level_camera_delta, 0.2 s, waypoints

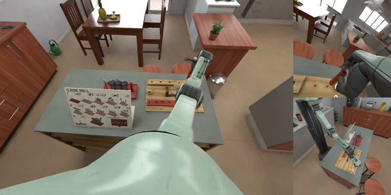R 362 689 726, -6 100 3, 41 0 91, 6, tips 23 38 129, 25 72 131, 8 53 77, -14 51 67. Base. Head 11 56. Camera 854, 0 83 56, 100 0 0

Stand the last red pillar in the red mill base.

R500479500500500500494t503522488i503478486m500500500r500500500 B500500500
